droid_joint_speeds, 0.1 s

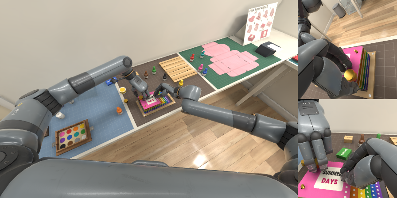R joints 35 56 -69 111 32 -18 73, 522 -12 86, -11 61 -78, 94 32 12, 0, tips 16 41 123, 24 52 125, 6 49 123, -13 41 61. L joints 46 45 -51 93 99 -76 -70, 510 82 83, -2 -2 -100, 42 91 -3, 34, tips 18 -21 124, 26 -72 125, 6 -72 124, -13 -40 64. Torso joints 698. Base. Head 4 56. Camera 120 5 640, 56 4 -83, 7 -100 0

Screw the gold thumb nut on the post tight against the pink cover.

[0.00, 0.00, 0.00, 0.00, 0.00, 0.00, 0.00, 1.00, 0.000, 0.000, 0.000, 0.000, 0.000, 0.000, 0.000, 0.000, 0.000, 0.000, 0.000, 0.000, -0.08, 0.05, 0.03, 0.06, -0.02, 0.10, 0.05, 0.74, 0.000, 0.000, 0.000, -0.010, 0.022, 0.000, 0.000, 0.000, 0.000, 0.000, 0.000, 0.000, 0.000, 0.000, 0.000, 0.00, 0.00, 0.00]
